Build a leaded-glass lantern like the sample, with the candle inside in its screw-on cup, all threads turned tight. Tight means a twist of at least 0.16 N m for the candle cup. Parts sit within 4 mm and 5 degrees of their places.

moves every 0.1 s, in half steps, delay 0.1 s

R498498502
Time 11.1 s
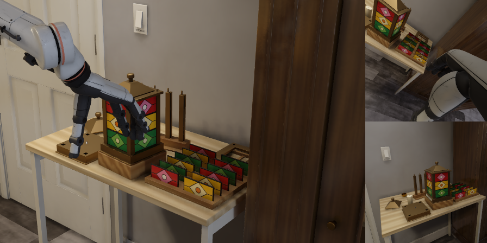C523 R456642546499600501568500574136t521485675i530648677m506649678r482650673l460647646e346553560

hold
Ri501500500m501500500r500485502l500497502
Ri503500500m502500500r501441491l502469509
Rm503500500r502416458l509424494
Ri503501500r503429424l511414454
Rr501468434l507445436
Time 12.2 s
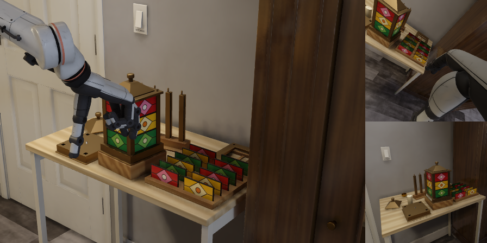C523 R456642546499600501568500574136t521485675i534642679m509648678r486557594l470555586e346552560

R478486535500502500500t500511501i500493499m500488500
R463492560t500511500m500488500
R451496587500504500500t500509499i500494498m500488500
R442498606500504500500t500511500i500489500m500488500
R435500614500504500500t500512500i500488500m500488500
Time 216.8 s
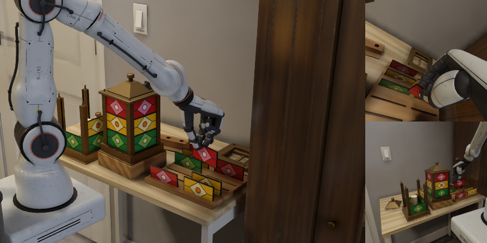C523 R514686645504600504575495566000t521557676i534577678m509577678r486559580l469559573e414565579

R484468529500512500500
R484468529502512500500
R486468529502512500500
R486466529500512500500
R482466533500514502500
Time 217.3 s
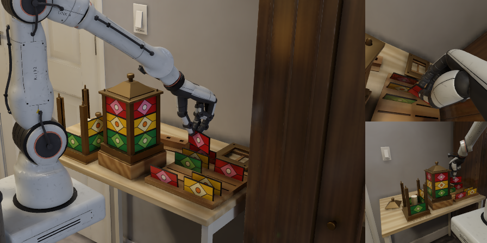C523 R510677653505600503582494557000t521557676i534577678m509577677r486560579l469559572e409565576

R480464537500516502500
R480462541500518500500
R477462551500522500500
R472460570500526500500
R469462582498530500500
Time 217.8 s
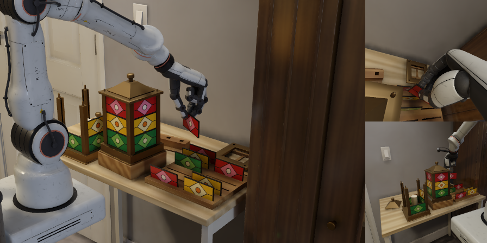C523 R504667667505600502592494539000t521557676i534577678m509577677r486560579l469559572e409565576

R461464594498534500500
R450464607500536500500
R436468612500532500500
R428472606500526502500
R422474603500524502500
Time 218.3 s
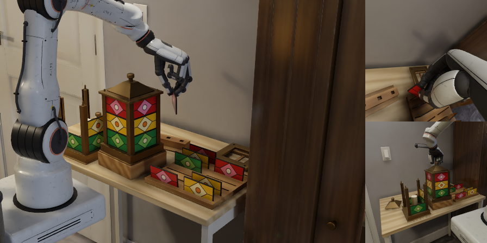C523 R490658695506600500599494509000t521557676i534577678m509577677r486560579l469559572e417567594

R420476599500522502500
R413476595500524502500
R411476581500526502500
R405478550500530502500
R402480510500534504500
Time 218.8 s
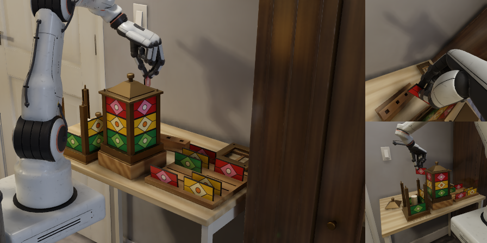C523 R465651717507600498598493484000t521557676i534577678m509577677r486560579l469559572e415574616

R406482461500536504500
R407484425498538504500
R413488409498538504500
R421492409498538504500
R435498420496532504500
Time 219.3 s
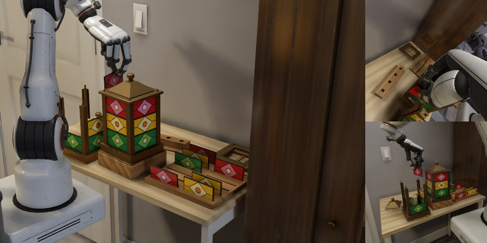C523 R441647700506600498586494450000t521557676i534577678m509577677r486560579l469559572e409572611

R448504435494526504500
R469510458494516504500
R485512477496508504500
R495508488
R500504494t503517494i498491496r499501500
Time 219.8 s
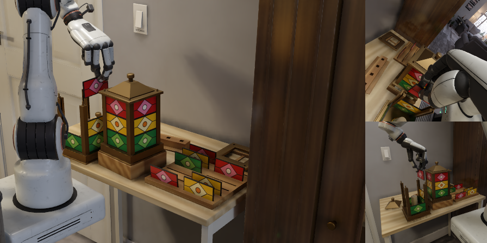C523 R432648691505600497579494439000t521557676i534577678m509577677r486560579l469559572e408570607

hold
hold
R502498498498502500500
hold
R502504498498500502500
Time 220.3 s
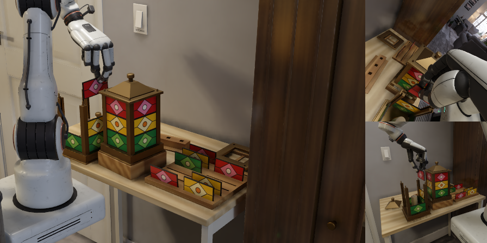C523 R433649691504600495578493438000t522557676i534577677m509577677r485561580l469559572e408571608

R506514496498500504500
R506524498498500504500
R504530498
R500526498
hold
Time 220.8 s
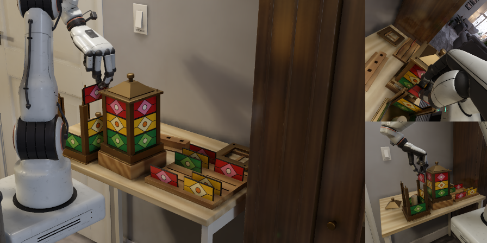C523 R433655690502600493578494438000t522557676i534577677m509577678r485561580l469559572e408571610

R500500498
hold
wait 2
R502498496
hold
R502498496
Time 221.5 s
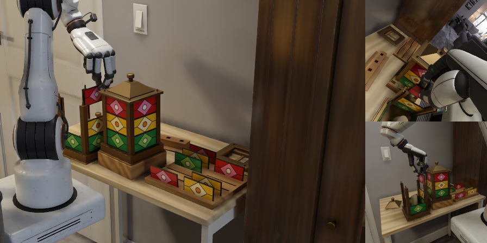C523 R433656690502600494579495438000t522557676i534577677m509577678r485561580l469559572e408571609

R502498496
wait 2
R500508498496500496500
R498518500494500492500t502514496i498493498m500493497
R494530502487500485500t502512496i498494498m500494497
R494536502483500477500t502511496i499494498
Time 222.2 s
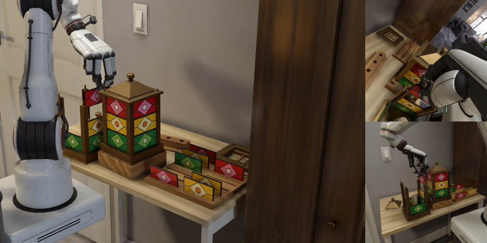C523 R433658690506599490578489439000t522557676i533577678m509577678r485561580l469559572e407573614

R494540504481500477500t502509497m499495498
R494538502485500481500i499494498
R498532498491500488500t501508497
R500522498t501508498i499495498
R500510498
